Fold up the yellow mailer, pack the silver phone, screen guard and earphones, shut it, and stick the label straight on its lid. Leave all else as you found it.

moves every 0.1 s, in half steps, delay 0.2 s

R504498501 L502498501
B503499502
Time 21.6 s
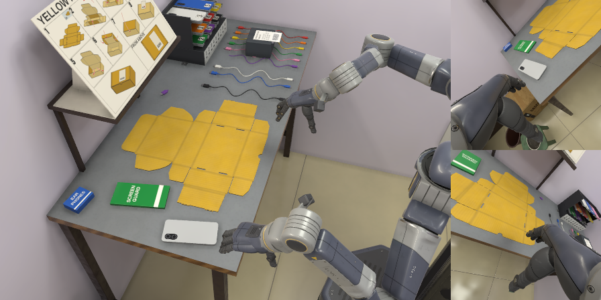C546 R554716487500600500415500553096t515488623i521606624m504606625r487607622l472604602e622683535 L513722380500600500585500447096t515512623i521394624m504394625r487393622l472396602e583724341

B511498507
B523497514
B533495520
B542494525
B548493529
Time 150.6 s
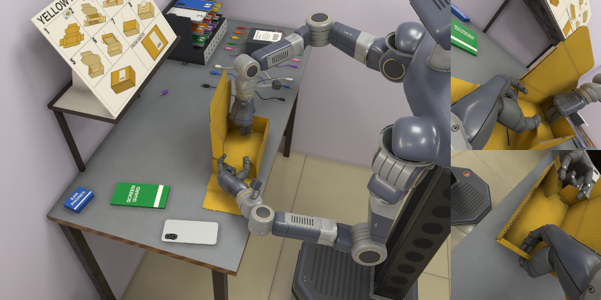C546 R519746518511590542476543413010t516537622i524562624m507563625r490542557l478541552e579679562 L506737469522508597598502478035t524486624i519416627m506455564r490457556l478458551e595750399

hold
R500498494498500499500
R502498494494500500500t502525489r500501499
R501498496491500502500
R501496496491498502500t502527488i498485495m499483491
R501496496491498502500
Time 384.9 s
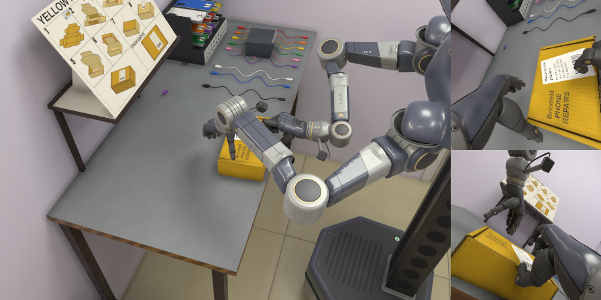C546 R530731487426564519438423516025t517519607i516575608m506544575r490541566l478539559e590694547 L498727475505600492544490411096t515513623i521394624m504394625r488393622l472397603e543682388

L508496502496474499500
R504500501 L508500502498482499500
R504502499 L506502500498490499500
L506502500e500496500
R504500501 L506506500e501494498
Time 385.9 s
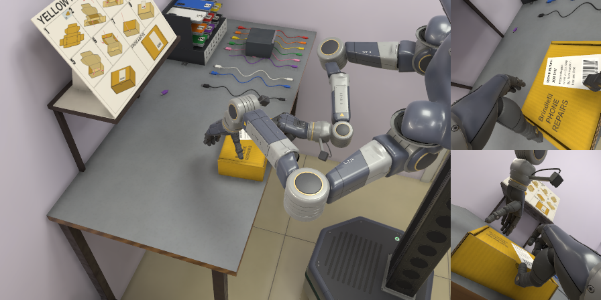C546 R531731487426564519438423516025t517519607i516575608m506544575r490541566l478539559e591694548 L500730475509599489565486425096t515513623i521394624m504394625r488393622l472397603e543678388

R502502501 L517508499
L511510499
R501502502 L504510499
R501504502 L502514501
L502512501
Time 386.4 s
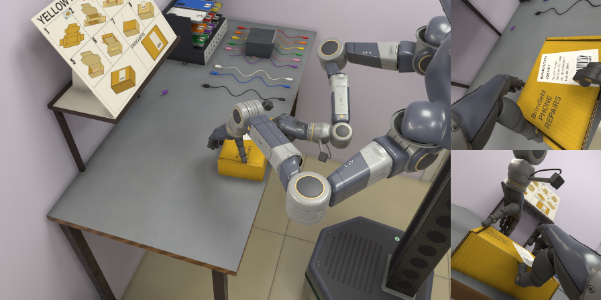C546 R531732487426564519438423516025t517519607i516575608m506544575r490541566l478539559e590695547 L503734474509599489565486425096t515513623i521394624m504394625r488393622l472397603e544679387

Lt500498501
hold
Lt501496501
Lt501495502
hold
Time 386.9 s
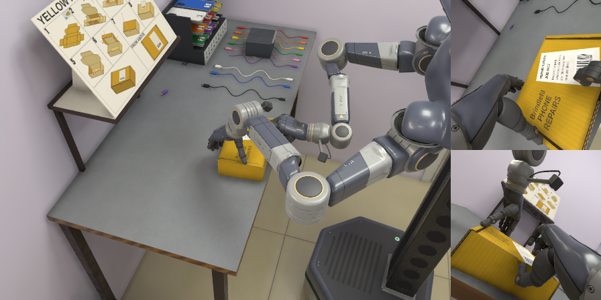C546 R531733488426564519438423516025t517519607i516575608m506544575r490541566l478539559e591695547 L503735475509599489565486425096t514515622i521394624m504394625r488393622l472397603e543680387

Lt501495502
R502498499 L504506499502500501500t501495502
Lt502494502
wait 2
R498500501 L502508499t502494502
R493500502
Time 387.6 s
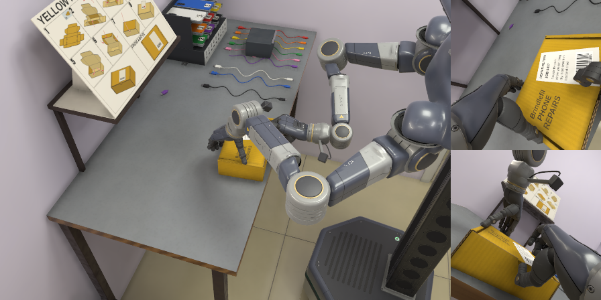C546 R531733487426564519438423516025t517519607i516575608m506544575r490541566l478539559e590695547 L503735474510599489565485425096t515514622i521394624m504394625r488393622l472397603e543680387

R491500504 L504510501t502493502
R491500504
R491498504 L504512499
R488498505 Lt502492503
Lt503492503
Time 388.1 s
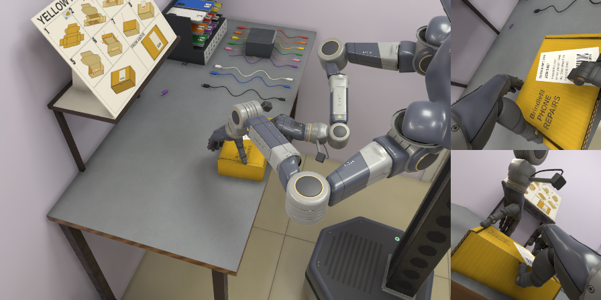C546 R529733488426565519437424516026t516519606i516575608m506544575r490541566l478539559e591695547 L503735475510599488565485425096t514514622i521394624m504394625r488393622l472397603e543680388

Lt503491503i501501501
Li501502501
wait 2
R496498501 Lt504490503i502504501
R495496503
R495494503
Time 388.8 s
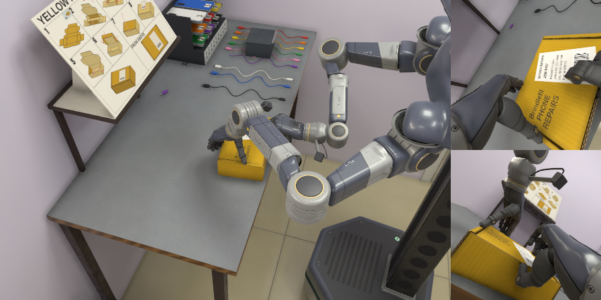C546 R528733488426565519437424516026t516519606i516575608m506544575r490541566l478539559e591695548 L503735474510599488565485425096t514514622i520392623m504394625r488393622l472397603e543680388

R495494503 Li502504501
R496492501 Lt503489503
R496492501
Lt502488504
hold
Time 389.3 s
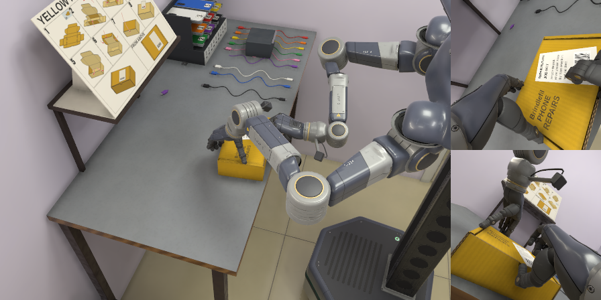C546 R528732488426565519437424516027t516518607i516575608m506544575r490541566l478539559e591694548 L502735475509599489565486426096t516514622i521394624m504394625r488393622l472397603e543680388

Lt502487504
Rt501502500 Li502504502
Lt502487504
R495494503 Lt502487504
R495490503 L506514500t502487504
R495490503
R496490501t502503499 Lt502487504
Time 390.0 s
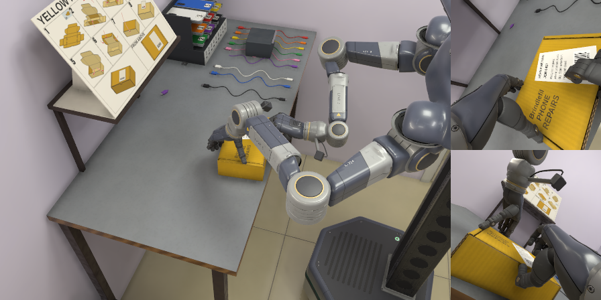C546 R528732488426565519437424515027t516518607i516575608m506544575r490541566l478539559e591694548 L502735474510599489565485426096t515513623i521394624m504394625r488393622l472397603e543680388

R496490501
R496490501 Li501506502
R496492501
R496492501e497490497
R496492501 Lt502486503
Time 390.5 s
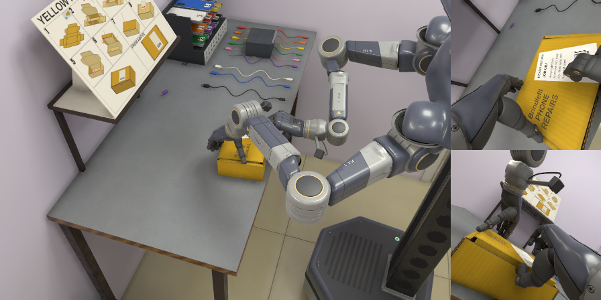C546 R528730488426565519437424516026t516518606i516575608m506544575r490541566l478539559e591693548 L502735474510599488565485426096t515513623i521393624m504394625r488393622l472397603e543680388

Li502506502
hold
hold
Lt502485504i502507502
hold
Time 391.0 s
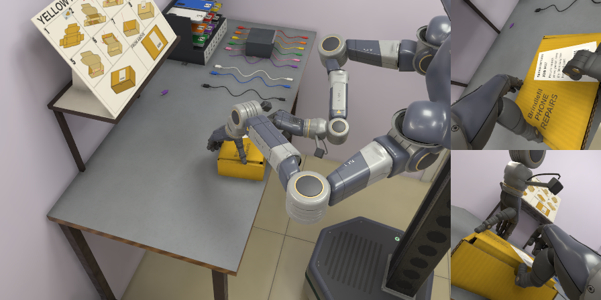C546 R527729488426565519437424516026t516518606i516575608m506544575r490541566l478539559e590692548 L502735474510599488565485426096t515513622i521393624m504394625r488393622l472397603e543680388

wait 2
R502498501t501503500
R507498498501500504500 Li502507502
R513498498 Lt503484504i502508502
R515498498501500502500t500499500 Li501508502
R513500506501500504500t499498500 Li501509503
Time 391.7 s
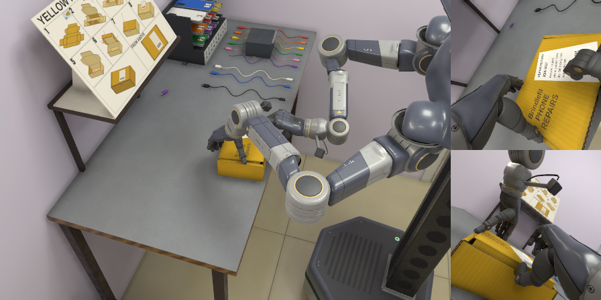C546 R528729488425564519438423515024t517520606i516575608m506544575r490541566l478539559e590692548 L502735474510599488565484426096t515513623i522395624m504394625r488393622l472397603e543680388

R511500512502500509500 Li500509503
R508500515502500509500 Lt502484504i500511503
R506500514502500509500
R501498511t500499500 Lt502483504i500511502
R494500507
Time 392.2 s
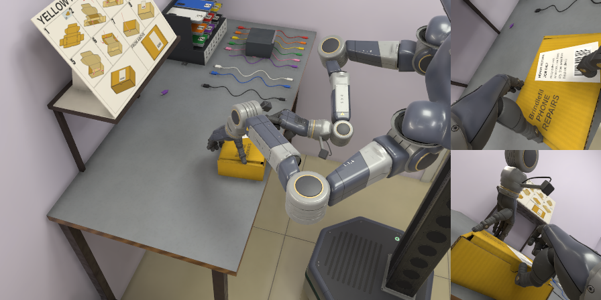C546 R531729490422559520442419514025t517519606i516575608m506544575r490541566l478539559e591693549 L502735474510599489565485426096t515513623i522397625m504394625r488393622l472397603e543680388

R491498504
R491498504 Lt503482505i500511503
hold
Li501511503
hold
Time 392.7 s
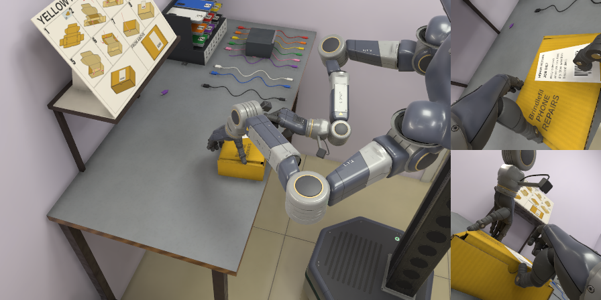C546 R529728491421557520444418514026t516518606i516575608m506544575r490541566l478539559e591693550 L502735475510599488565485426096t515513623i521398625m504394625r488393622l472397603e543680388

Lt503482505i501511502
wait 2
Rt500501500 Lt503481505
R499498502 Li501511503
R499496502e497492497
hold
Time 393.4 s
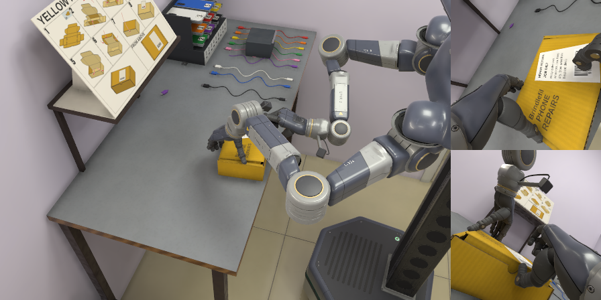C546 R529728491421558520444418514026t517518606i516575608m506544575r490541566l478539559e592693550 L502735474510599488565485426096t515513623i521398625m504394625r488393622l472397603e543680388

Li501511502
R502498501
R502496501 Lt503481504
Rt500499500
R502496499 Li501511503
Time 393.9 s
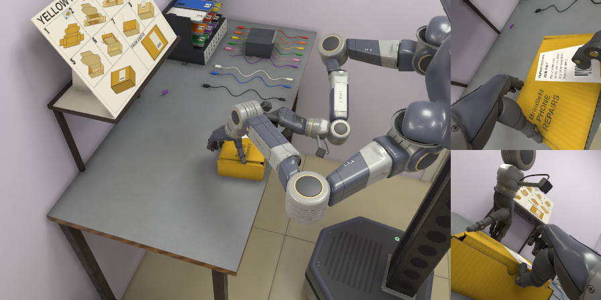C546 R529728491421557520444418514025t516519606i516575608m506544575r490541566l478539559e591692550 L502735474510599489565485426096t515513623i521398625m504394625r488393622l472397603e543680388

hold
R502496501 Lt503481504i501511502
R499496502
R499496502 Li501511502
R500496500 Li501511503
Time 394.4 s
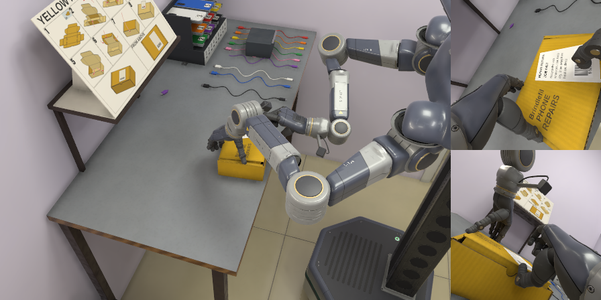C546 R529727491421557520444418514026t516518606i516575608m506544575r490541566l478539559e591692550 L502735474510599488565485426096t515513623i521398625m504394625r488393622l472397603e543680388

R500496500 Li501510503
R500496500
R501496502 Lt503481505i501511502
R501496502
Lt503480505
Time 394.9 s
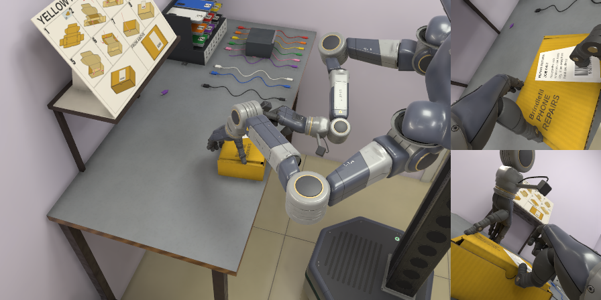C546 R528726491421557520444418514026t516518606i516575608m506544575r490541566l478539559e591691550 L502735474510599488565485426096t515513623i521397625m504394625r488393622l472397603e543680388

hold
Li501511503
hold
R506500500 Li501510503
R511500497 Li501511502
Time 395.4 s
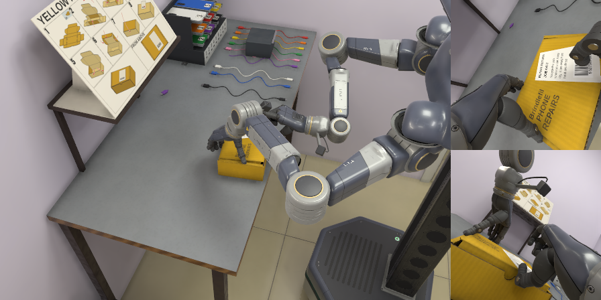C546 R528726492421557520444418514026t516518606i516575608m506544575r490541566l478539559e591691550 L502735474510599488565485426096t515512623i521398625m504394625r488393622l472397603e543680388

R511500497
R509502496 Lt503480504i501510502
R507506498
R504508499
R501508502 Li501510502
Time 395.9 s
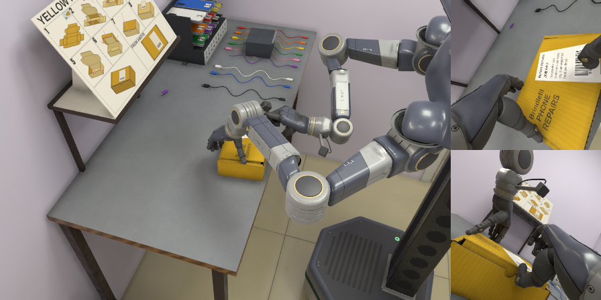C546 R530726491421557520444418514026t516518606i516575608m506544575r490541566l478539559e591692550 L502735474510599488565485426096t515512623i521399625m504394625r488393622l472397603e543680388

R501508502
R499506502
R495502503 Li501511503
R495498503
R495498503 Li501510502
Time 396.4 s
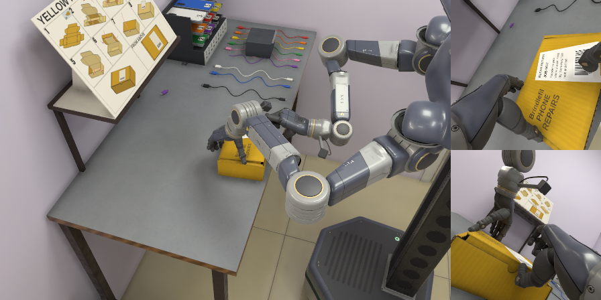C546 R530728491421557520444418514026t516518606i516575608m506544575r490541566l478539559e591693550 L502735474510599488565484426096t515512623i521398625m504394625r488393622l472397603e543680388

R495498503 Li501511502
R495498503e498492499
hold
R499500502t501500500
Lt502480505
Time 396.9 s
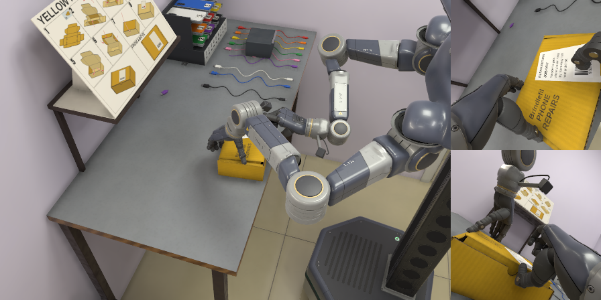C546 R529728491421557520444418514026t516518606i516575608m506544575r490541566l478539559e591692550 L502735474510599488565484426096t515512623i521398625m504394625r488393622l472397603e543680388

Li501511503
hold
Lt503481504i501510502
R498500501
hold
Rt501500501
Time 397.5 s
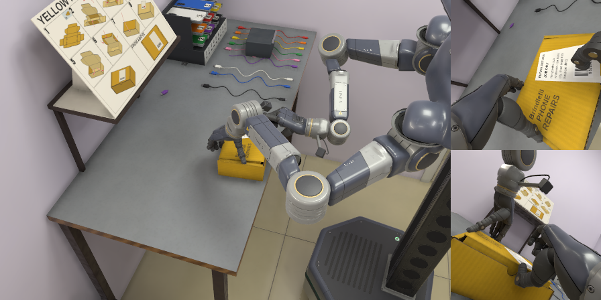C546 R529728491421558520444418514026t517518606i516575608m506544575r490541566l478539559e591692550 L502735474510599488565485426096t515512623i521398625m504394625r488393622l472397603e543680388

Li502511503
R495500503t500501501
Li502510502
Rt500501501
R495500503
Rt500501501 Li501511502
Lt502482504i501511503
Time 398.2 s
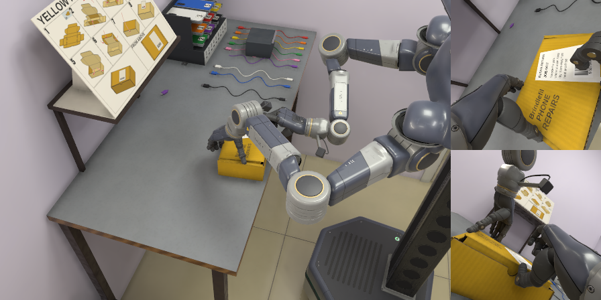C546 R528728491421558520444418514026t516518606i516575608m506544575r490541566l478539559e591692550 L502735474510599488565485426096t515512623i521398625m504394625r488393622l472397603e543680388

R494500505 Lt502483504i502512503
Li502511503
Li502511502
Lt502483504i502510502
R497498503
hold
R497498503t500501500 Li502510502
hold
R499498502
R499498502 Li501511503
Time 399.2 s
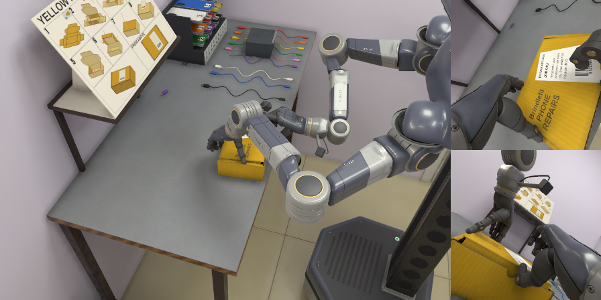C546 R528727491421558520444418514026t516519607i516575608m506544575r490541566l478539559e591692550 L502735474510599488565485426096t515512623i521399625m504394625r488393622l472397603e543680388

hold
R499496502 Li502510502
hold
hold
R502498501 Lt502483504
Li501510502
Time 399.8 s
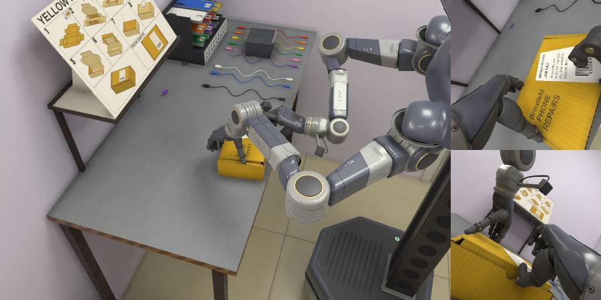C546 R528727491421558520444418514025t516519606i516575608m506544575r490541566l478539559e591692550 L502735474510599488565485426096t515513623i521399625m504394625r488393622l472397603e543680388

hold
R502498501t500499500
R502496501
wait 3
R504494509497498482500
R507490519492496464500e517470540
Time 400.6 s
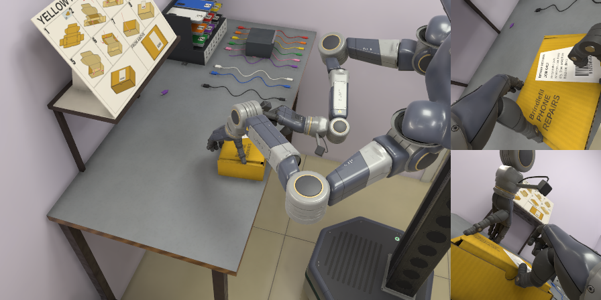C546 R528726491421557520444418514026t516518607i516575608m506544575r490541566l478539559e591691550 L502735474510599488565485426096t515513623i521399625m504394625r488393622l472397603e543680388

R506490521493494458500e520460545
R501496517495488459500e525462545
R497500516495484459500e528460546
R497502516495484459500e528458541 Lt502484504
R496502515495484459500e525462534
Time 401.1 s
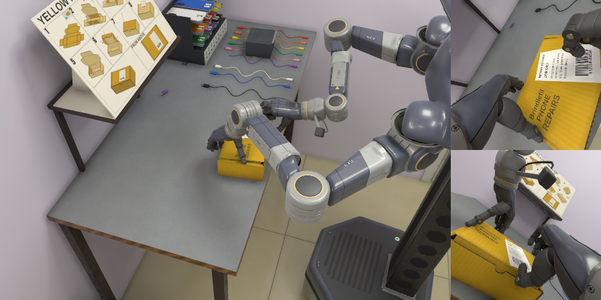C546 R529726495443581512420442513026t516518607i516575608m506544575r490541566l478539559e596684560 L502735474510599488565485426096t515513623i521399625m504394625r488393622l472397603e543680388

R496502515495482461500e523462528 Le504510493
R496504513494484463500
R495506511496488463500
R496508507497492468500
R497512503498494472500
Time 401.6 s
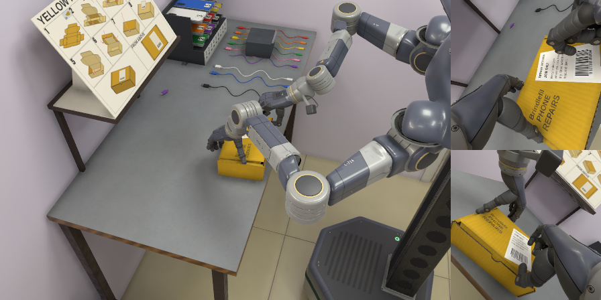C546 R529727499475597502403475501026t516518607i516575608m506544575r490541566l478539559e602673568 L502735474510599488565485426096t515513623i521400625m504394625r488393622l472397603e543679388

R498514501499498475500
R498514499500500479500e486494483 Li502510503
R500512500501500488500
R502508501 Lt502483504i502509502
R502504501
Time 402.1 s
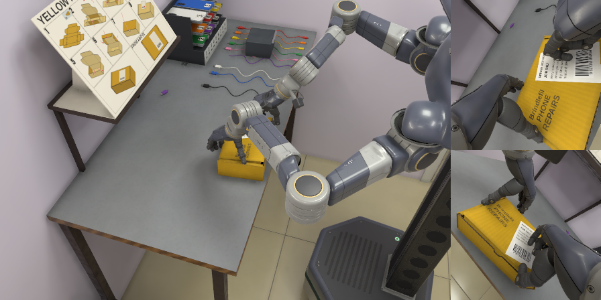C546 R528731499499600500400499498026t516518607i516575608m506544575r490541566l478539559e600670565 L502735474510599488565485426096t515513623i521399626m504394625r488393622l472397603e543680388

R502504501 Li502508502
R502506501
R502506501
Lt502484504i502509502
Li502509502
